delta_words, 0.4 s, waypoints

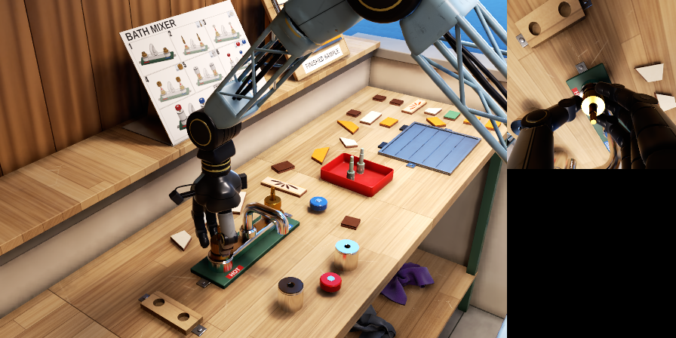R -85 736 990, 0 100 0, -40 0 92, 34, tips 0 -26 175, 30 15 175, 0 31 179, -30 15 175. Camera 820, -1 49 87, 100 2 0

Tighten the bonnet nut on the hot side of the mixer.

R left 1 away 3 cw 48 close 14t500519493i500500500m500481495r500500500
